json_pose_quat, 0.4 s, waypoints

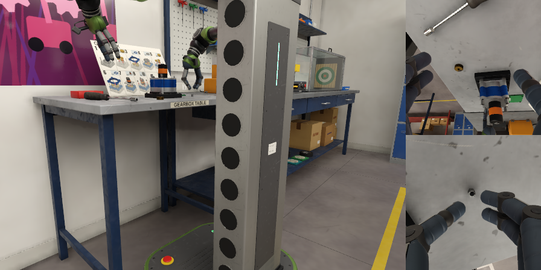R 396 -243 903, 5 -12 -99, -21 -97 11, 18, tips 0 -18 145, 12 17 147, -12 17 146. L 401 182 1012, -10 -36 -93, 97 -26 0, 96, tips 0 57 145, 12 -56 147, -12 -56 147. Base. Camera -521 670 918, 66 -72 -20, -73 -68 1
{"right": {"position": [0.396, -0.243, 0.903], "rotation": [0.059, 0.992, -0.104, 0.030], "gripper": 0.018, "thumb": [0.000, -0.018, 0.145], "index": [0.012, 0.017, 0.147], "middle": [-0.012, 0.017, 0.146]}, "left": {"position": [0.401, 0.182, 1.012], "rotation": [0.116, 0.779, 0.598, -0.151], "gripper": 0.096, "thumb": [0.000, 0.057, 0.145], "index": [0.012, -0.056, 0.147], "middle": [-0.012, -0.056, 0.147]}, "base": [0.000, 0.000, 0.000]}

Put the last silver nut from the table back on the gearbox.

{"right": {"position": [0.395, -0.244, 0.868], "rotation": [0.014, 0.987, -0.158, 0.008], "index": [0.012, 0.018, 0.147]}, "left": {"index": [0.012, -0.056, 0.146], "middle": [-0.012, -0.056, 0.146]}}
